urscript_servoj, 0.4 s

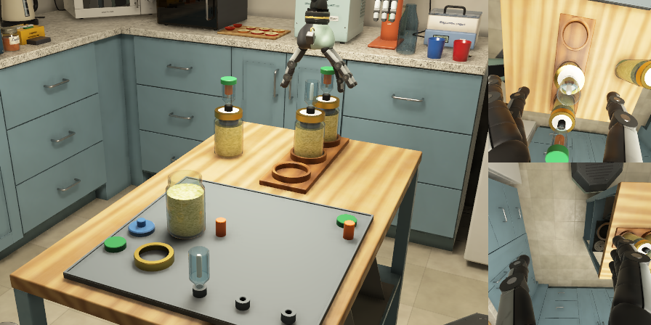R joints -36 135 38 111 -69 29 55, 492 -323 332, 0 0 -100, 0 100 0, 126, tips 0 -75 145, 23 74 147, 0 74 147, -23 74 147. L joints 109 4 -126 70 -72 26 -28, 615 96 212, -2 15 -99, 100 -2 -2, 126, tips 0 72 147, 23 -100 131, 0 -72 147, -23 -99 132. Torso joints 840. Base. Camera 314 1489 615, 30 -87 -40, -94 -33 1
servoj([-0.6330, 2.3484, 0.6620, 1.9456, -1.2034, 0.5048, 0.9557]) # right
rq_move(0) # right
set_thumb([0.000, -0.075, 0.145]) # right
set_index([0.023, 0.074, 0.147]) # right
set_middle([0.000, 0.074, 0.147]) # right
set_ring([-0.023, 0.074, 0.147]) # right
servoj([1.8939, 0.0721, -2.1917, 1.2278, -1.2569, 0.4474, -0.4890]) # left
rq_move(0) # left
set_thumb([0.000, 0.072, 0.147]) # left
set_index([0.023, -0.100, 0.131]) # left
set_middle([0.000, -0.072, 0.147]) # left
set_ring([-0.023, -0.099, 0.132]) # left
set_torso([0.840])
set_base([0.000, 0.000, 0.0000])

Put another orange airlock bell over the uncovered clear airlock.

servoj([-0.6326, 2.3480, 0.6620, 1.9464, -1.2035, 0.5045, 0.9561]) # right
servoj([1.9095, 0.0742, -2.1867, 1.2321, -1.2682, 0.4572, -0.4931]) # left
rq_move(13) # left
set_thumb([0.000, 0.069, 0.145]) # left
set_index([0.023, -0.103, 0.129]) # left
set_middle([0.000, -0.066, 0.147]) # left
set_ring([-0.023, -0.102, 0.129]) # left
set_base([0.000, 0.000, -0.0003])
